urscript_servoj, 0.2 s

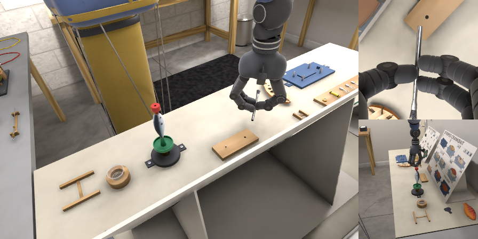R joints 92 -1 -112 88 -68 3 -41, 693 197 73, -1 0 -100, -76 -65 1, 0, tips 0 -12 159, 15 9 160, -15 8 160. Torso joints 828. Base. Camera 1037 -197 484, -68 30 -66, 48 87 -10
servoj([1.6128, -0.0097, -1.9593, 1.5417, -1.1867, 0.0551, -0.7232])
rq_move(255)
set_thumb([0.000, -0.012, 0.159])
set_index([0.015, 0.009, 0.160])
set_middle([-0.015, 0.008, 0.160])
set_torso([0.828])
set_base([0.000, 0.000, 0.0000])

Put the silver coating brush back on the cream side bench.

servoj([1.5429, -0.0494, -1.9121, 1.4639, -1.2312, -0.0007, -0.3559])
rq_move(254)
set_thumb([0.000, -0.006, 0.156])
set_index([0.015, 0.002, 0.155])
set_middle([-0.015, -0.002, 0.152])
set_base([0.000, 0.000, 0.0003])
